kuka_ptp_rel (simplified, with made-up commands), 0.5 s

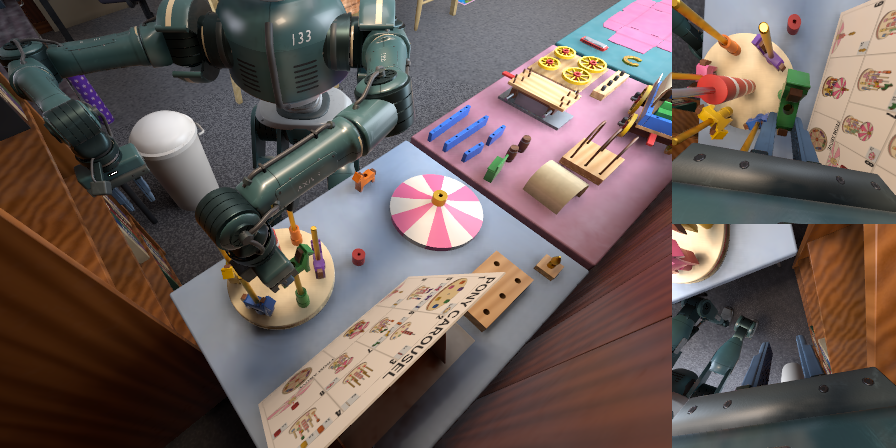R joints 98 65 -91 116 -83 95 12, 397 -279 180, -1 1 -100, 63 -78 -1, 35. L joints 103 4 -104 48 108 -100 -3, 559 68 204, -13 14 -98, 72 69 0, 21. Torso joints 325. Base. Camera 813 203 750, -55 -7 -83, -8 100 -3

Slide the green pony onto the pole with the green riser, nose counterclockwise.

R: PTP_REL {A1 0.08, A2 0.00, A3 0.05, A4 0.00, A5 0.08, A6 0.10, A7 0.01}
L: PTP_REL {A1 -4.59, A2 0.63, A3 -2.53, A4 2.22, A5 -1.51, A6 5.76, A7 1.20}
L: GRIP(0.0)
